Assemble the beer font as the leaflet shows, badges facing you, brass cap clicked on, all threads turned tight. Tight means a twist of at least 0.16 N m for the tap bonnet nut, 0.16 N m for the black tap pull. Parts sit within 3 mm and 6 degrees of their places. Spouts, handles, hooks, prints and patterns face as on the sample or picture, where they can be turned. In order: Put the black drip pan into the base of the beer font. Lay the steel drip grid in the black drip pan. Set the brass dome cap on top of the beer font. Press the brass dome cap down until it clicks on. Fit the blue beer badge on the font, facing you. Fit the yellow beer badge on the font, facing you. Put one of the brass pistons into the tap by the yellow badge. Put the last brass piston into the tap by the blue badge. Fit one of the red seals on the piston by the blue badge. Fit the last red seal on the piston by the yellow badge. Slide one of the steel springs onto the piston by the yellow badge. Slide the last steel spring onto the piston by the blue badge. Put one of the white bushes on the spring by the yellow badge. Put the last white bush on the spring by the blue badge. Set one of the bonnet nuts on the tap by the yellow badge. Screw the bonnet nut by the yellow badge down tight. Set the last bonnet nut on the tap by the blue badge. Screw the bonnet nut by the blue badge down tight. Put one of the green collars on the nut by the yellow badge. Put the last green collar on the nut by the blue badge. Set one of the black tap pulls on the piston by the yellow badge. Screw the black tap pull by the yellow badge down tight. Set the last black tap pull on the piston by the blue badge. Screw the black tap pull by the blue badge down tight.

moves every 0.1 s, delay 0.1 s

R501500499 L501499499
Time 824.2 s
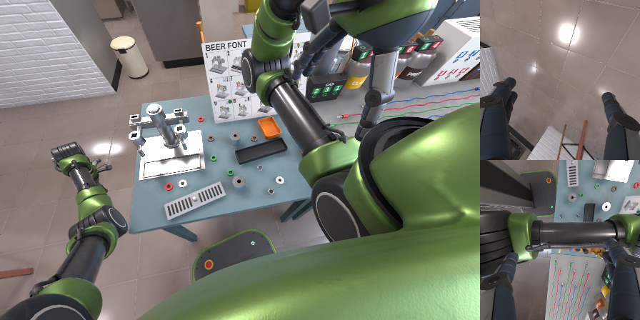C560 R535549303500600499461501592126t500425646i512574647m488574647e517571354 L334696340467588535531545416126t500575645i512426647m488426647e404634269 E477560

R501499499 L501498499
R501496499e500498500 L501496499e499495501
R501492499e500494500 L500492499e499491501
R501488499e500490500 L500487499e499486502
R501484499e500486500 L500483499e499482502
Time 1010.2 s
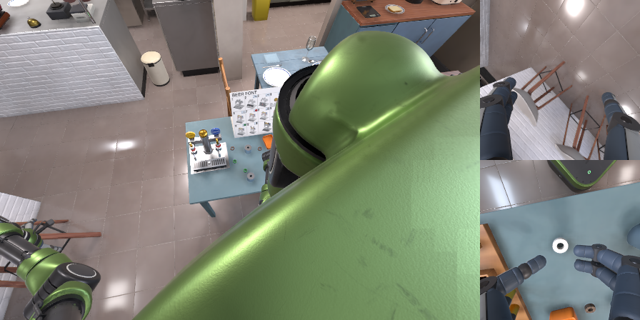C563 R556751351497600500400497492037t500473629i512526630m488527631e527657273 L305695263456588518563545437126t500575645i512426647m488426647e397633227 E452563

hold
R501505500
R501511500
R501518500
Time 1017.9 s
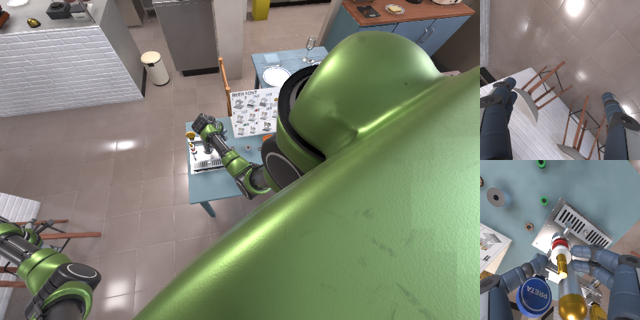C563 R471716384498600498436497424031t500475630i512524631m488524631e513653303 L305695263456588518563545437126t500575645i512426647m488426647e397633227 E452563

R501493499
R501487499
R501478499
R501473499
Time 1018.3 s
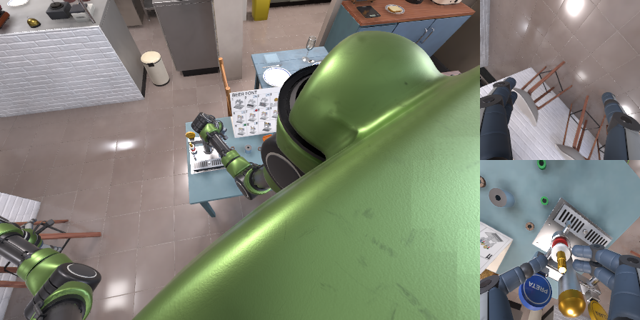C563 R471712384498600498436497424032t500475630i512524631m488524631e513653303 L305695263456588518563545437126t500575645i512426647m488426647e397633227 E452563

R501473498
R502480498
R502491499
R501501500
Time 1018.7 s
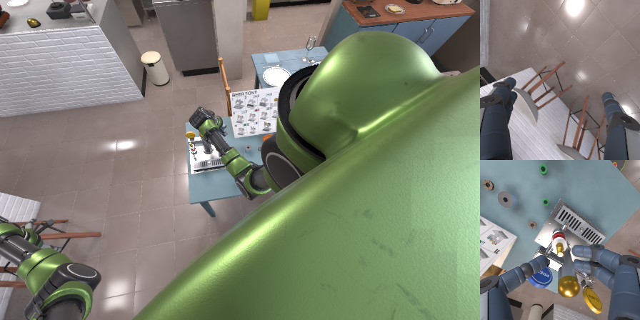C563 R471705384498600498436497424032t500475630i512524631m488524631e513653303 L305695263456588518563545437126t500575645i512426647m488426647e397633227 E452563

hold
hold
hold
R501500500
hold
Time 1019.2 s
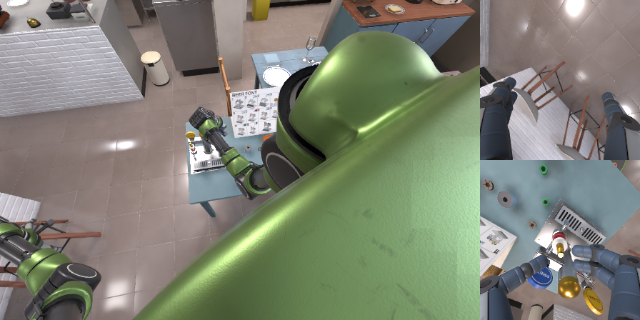C563 R471706384498600498436497424032t500475630i512524631m488524631e513653303 L305695263456588518563545437126t500575645i512426647m488426647e397633227 E452563

hold
Rt500494506i500506506m500506506
Rt500478515i500521515m500521515
Rt500461516i500538516m500538516
Rt500461510i500541509m500541509
hold
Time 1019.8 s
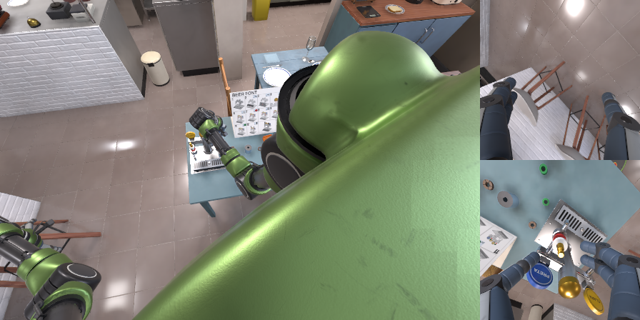C563 R471706384498600498436497424104t500439647i512560648m488560648e513653303 L305695263456588518563545437126t500575645i512426647m488426647e397633227 E452563

Rt500486499i500514499m500514499
hold
Rt500497499
R502500499t500503500i500496500m500496500
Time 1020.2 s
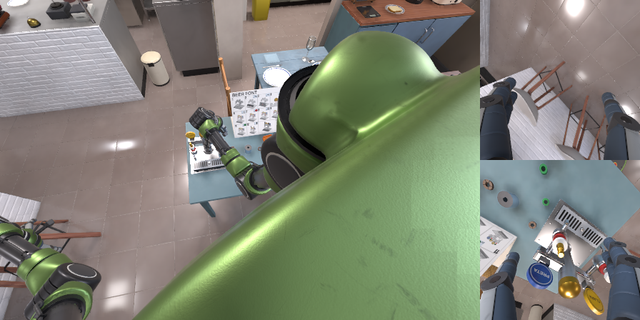C563 R471706384498600498436497424126t500425646i512574647m488575647e513653303 L305695263456588518563545437126t500575645i512426647m488426647e397633227 E452563

R506502495499502501500t500512500i500488500m500487500
R513507491498505502500
R525519490497509504500t500510499i500490499m500490499
R537531493496511504500t500509499i500490499m500490499
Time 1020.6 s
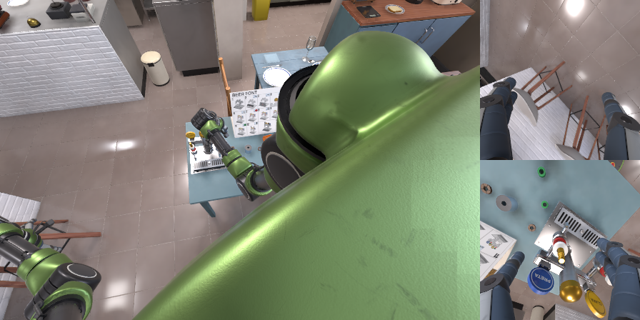C563 R475709382496600496432495427107t500437646i512562647m488561647e515654301 L305695263456588518563545437126t500575645i512426647m488426647e397633227 E452563

R546541500495511505500t500510500i500489500m500490500
R550544509496510504500t500511500i500488500m500489500
R551544516496510504500t500511500i500488500m500488500
R551542521497510504500t500511500i500488500m500489500
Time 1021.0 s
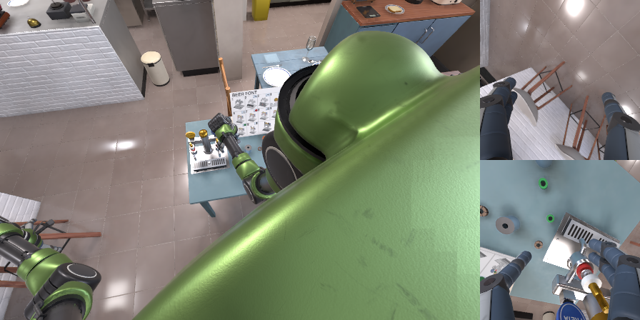C563 R490724384490599492424487437081t500450646i512548647m488548647e520655301 L305695263456588519563545437126t500575645i512426647m488426647e397633227 E452563

R551540524497510504500t500511500i500495500m500490500
R551538526498510504500t500504500i500495500m500495500
R550533525497511505500t500504500i500496500m500496500
R545527523497512506500t500505499i500494499m500496499
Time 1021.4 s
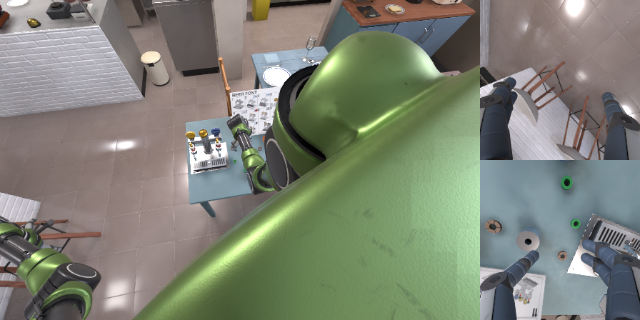C563 R508738392483598489417480448064t500459646i512540647m488539647e522653309 L305695263456588518563545437126t500575645i512426647m488426647e397633227 E452563

R534519516497512505500t500503500i500498500m500498500
R520511509498510504500t500506499i500495500m500495500
R509504503499506502500t500499500i500500501m500501500
R503500500500503501500i500501500m500501500
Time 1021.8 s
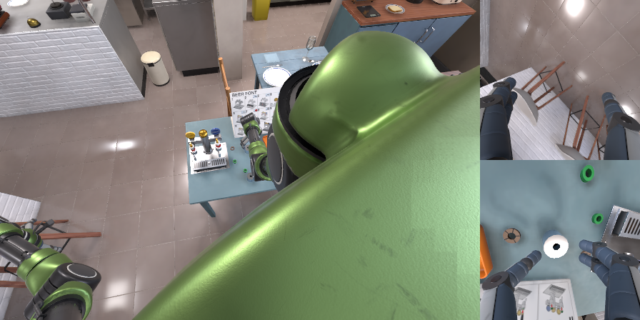C563 R516743396475596488413473459056t500463645i512536647m488536647e524650317 L305695263456588518563545437126t500575645i512426647m488426647e397633227 E452563

Ri500502500
hold
hold
hold
hold
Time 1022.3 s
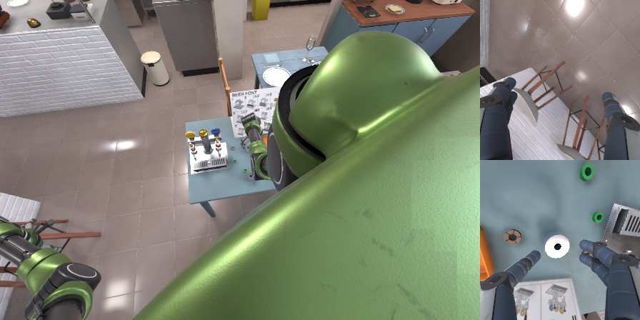C563 R517743397475596489412473460059t500461645i512538647m488537646e525650317 L305695263456588518563545437126t500575645i512426647m488426647e397633227 E452563

R500505499
R499511498500500501500
R499518499
R500521499
R501521499
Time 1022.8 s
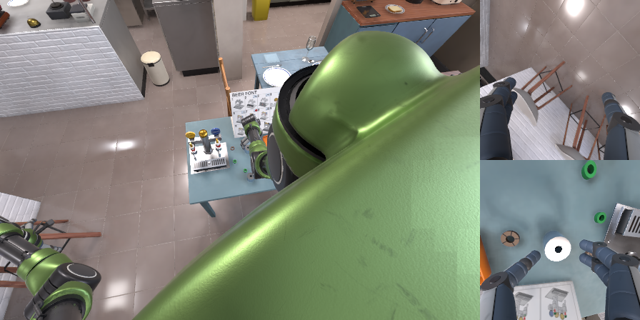C563 R516748397475596489413472460059t500461645i512538647m488537646e524648321 L305695263456588518563545437126t500575645i512426647m488426647e397633227 E452563

R501517499
R501511499
hold
hold
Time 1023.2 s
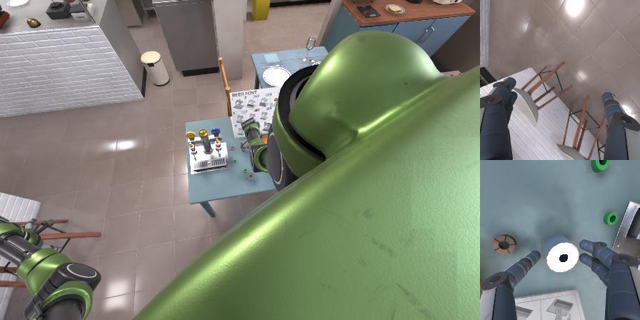C563 R516753396475596488413472460059t500461645i512538647m488537646e524646324 L305695263456588518563545437126t500575645i512426647m488426647e397633227 E452563

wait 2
R500499499
Rt500505500i500495500m500495500
R500499498
Rt500505500i500495500m500495500
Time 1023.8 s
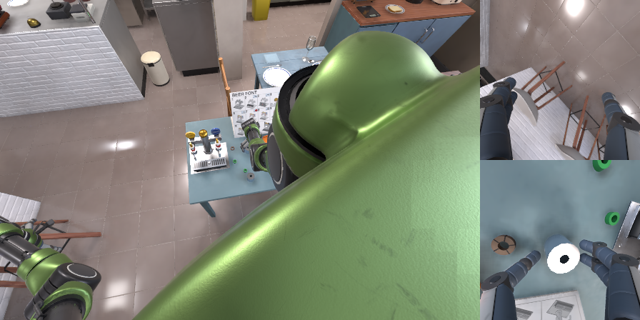C563 R516753397475596489413472460055t500463645i512536647m488535647e524646325 L305695263456588518563545437126t500575645i512426647m488426647e397633227 E452563

Rt500505500i500495500m500495500
Rt500505500i500495500m500495500
Rt500505500i500495500m500495500
Rt500505500i500495500m500495500
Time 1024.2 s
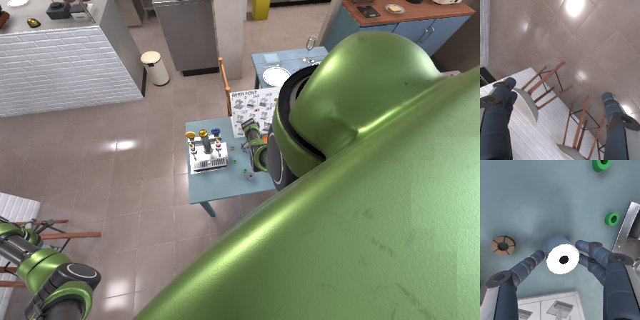C563 R516753396475596489413472460044t500469645i512530647m488530647e524647324 L305695263456588518563545437126t500575645i512426647m488426647e397633227 E452563

Rt500499500i500499500m500500499
Rt500506499i500496499m500495499
Rt500512497i500491498m500491498
Rt500518495i500487497m500487497
Rt500516495m500487497
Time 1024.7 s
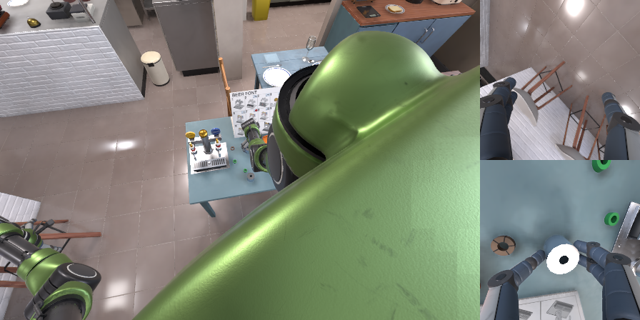C563 R516753396475596489413472460040t500471645i512528647m488529646e524647324 L305695263456588518563545437126t500575645i512426647m488426647e397633227 E452563

Rt500516495i500487497m500486497
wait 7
R500498499
hold
hold
hold
R500493499
R499487498
R493478497
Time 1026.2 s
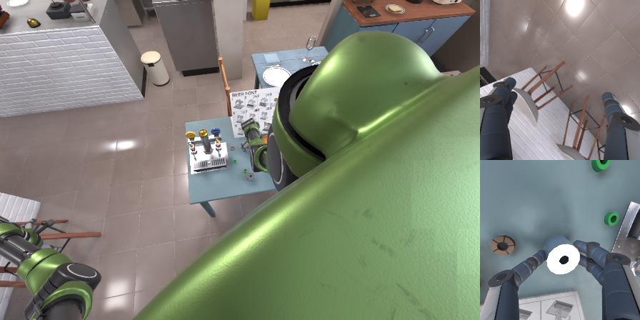C563 R516752396475596489413472460039t500472645i512528647m488528646e524647322 L305695263456588518563545437126t500575645i512426647m488426647e397633227 E452563

R486471496500499500500
R477461495
R470453495500498500500
R466448495
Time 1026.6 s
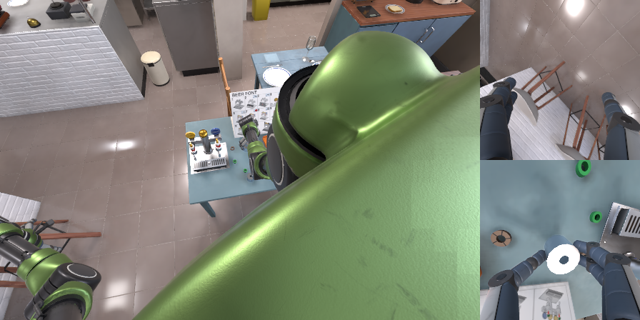C563 R509740395475596489413473459039t500472645i512528647m488528646e523651315 L305695263456588518563545437126t500575645i512426647m488426647e397633227 E452563

R464447496
R463447497499499501500
R462448498
R461449498499498501500
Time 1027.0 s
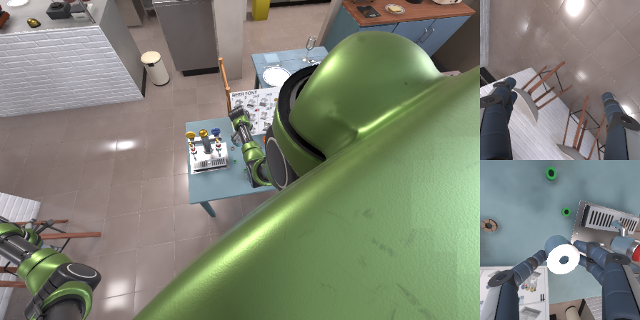C563 R498724394475596488414473458039t500472645i512528647m488528646e520652312 L305695263456588518563545437126t500575645i512426647m488426647e397633227 E452563

R459450497
R457453496
R454456495500499500500
R450461493
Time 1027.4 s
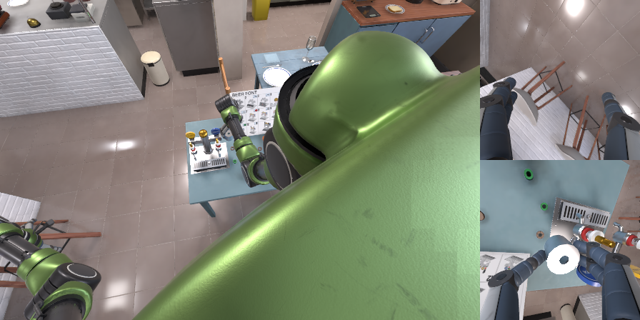C563 R483707394475596488414472457039t500472645i512528647m488528646e515650314 L305695263456588518563545437126t500575645i512426647m488426647e397633227 E452563

R447466490500498500500
R445473486
R443481482500498501500
R442489478
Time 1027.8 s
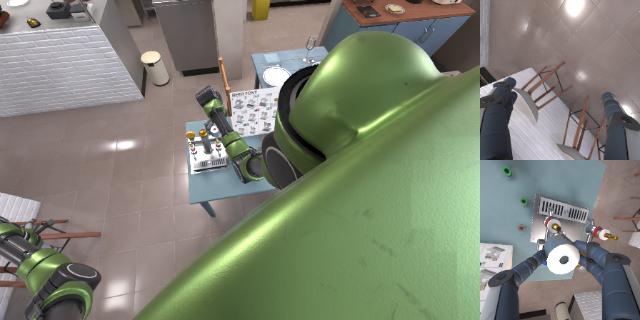C563 R464696391476596488415473455039t500472645i512528647m488528646e507647316 L305695263456588518563545437126t500575645i512426647m488426647e397633227 E452563

R443496475499498501500
R446501474
R452505474
R464507479500499500500
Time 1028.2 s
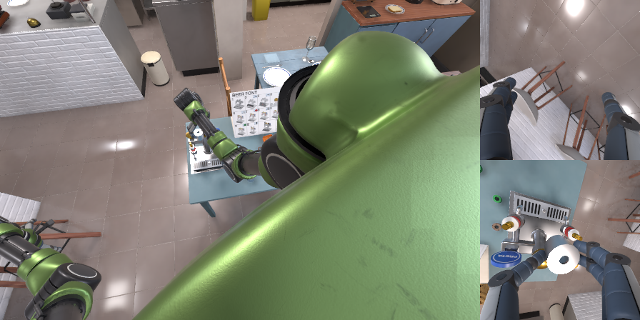C563 R444695383476596487416472454039t500472645i512528647m488528646e498645316 L305695263456588518563545437126t500575645i512426647m488426647e397633227 E452563

R477507485
R489504492500499501500
hold
hold
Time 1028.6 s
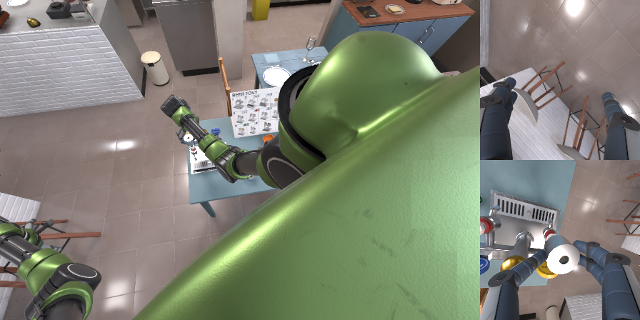C563 R436697378476596486416472453039t500472645i512528647m488528646e496644316 L305695263456588518563545437126t500575645i512426647m488426647e398633227 E452563

hold
hold
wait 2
R502499500
hold
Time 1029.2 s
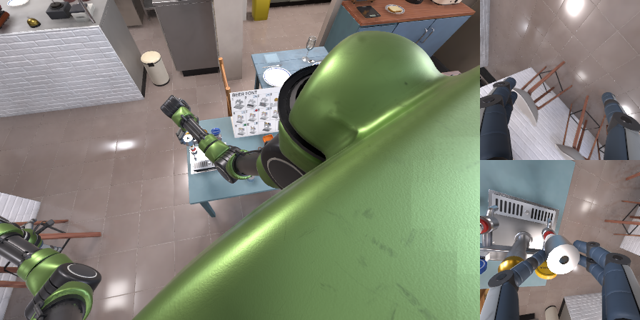C563 R436697378476596486416472453039t500472645i512528647m488528646e496644316 L305695263456588518563545437126t500575645i512426647m488426647e398633227 E452563

hold
hold
R501501500501500499500
R501503500502500498500
R501506500
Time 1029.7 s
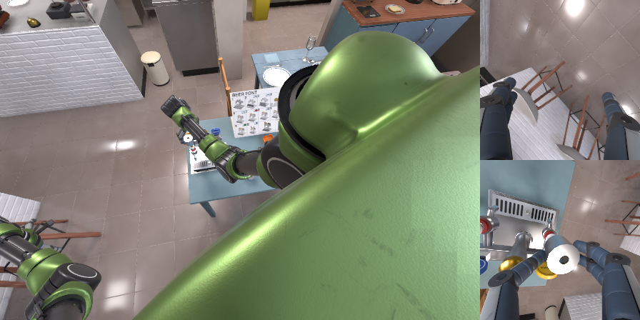C563 R436698378476596487416473452039t500472645i512528647m488528646e495644315 L305695263456588518563545437126t500575645i512426647m488426647e397633227 E452563

R502509500
R502518499
R502526499
R501532499
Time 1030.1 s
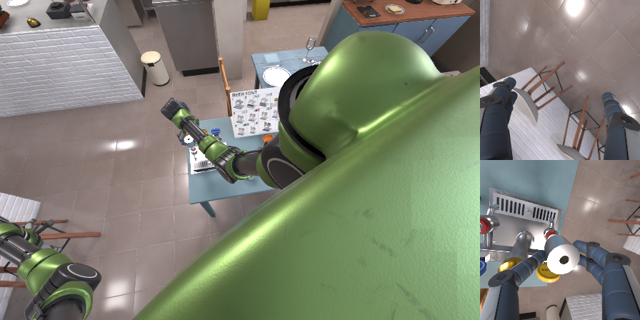C563 R436702378477597488416474452039t500472645i512528647m488528646e496644315 L305695263456588518563545437126t500575645i512426647m488426647e397633227 E452563

R501532500
R501527500t500515496i500486496
R501519500
R501510499
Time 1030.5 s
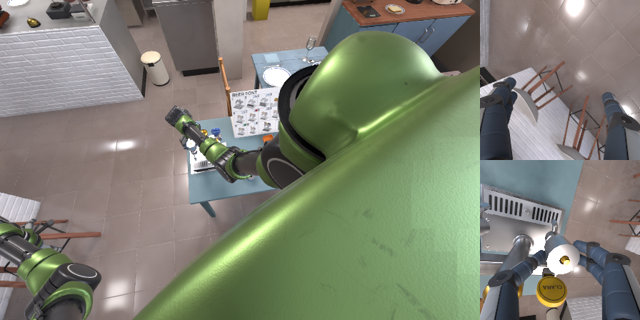C563 R436713378478597488416474452039t500472645i512528646m488528646e495643316 L305695263456588518563545437126t500575645i512426647m488426647e397633227 E452563

hold
R502501499t500516495i500488497
hold
hold
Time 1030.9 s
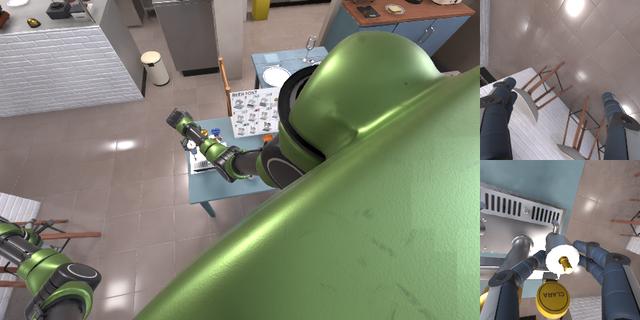C563 R436715378477597488416474452038t500472645i512528646m488528646e495643316 L305695263456588518563545437126t500575645i512426647m488426647e397633227 E452563

R502501499500513500500
R502500498500527501500
R502500497499545501500
R501500496499557501500
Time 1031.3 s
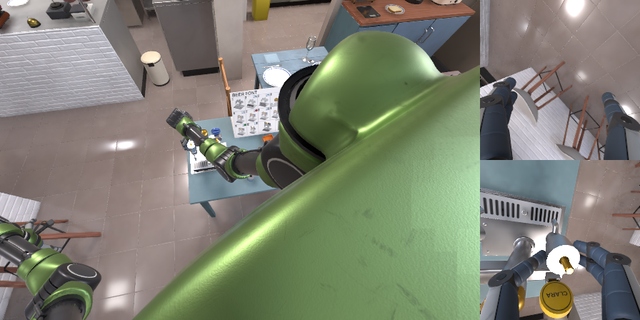C563 R436715378474597495407474476038t500472644i512528646m488528647e495643316 L305695263456588518563545437126t500575645i512426647m488426647e397633227 E452563

R501500496499565501500
R500500496499568500500
R500500497499569501500
R499500498499569501500
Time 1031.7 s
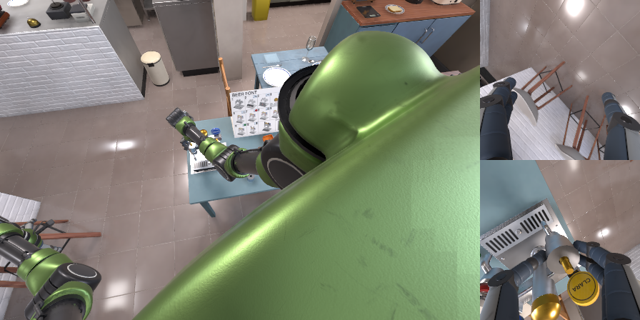C563 R436715378477596512412474541038t500472644i512528646m488528647e494642317 L305695263456588518563545437126t500575645i512426647m488426647e397633227 E452563

R499500499499569501500
R498500499499569501500
R498500500499569501500
R499501501500569501500
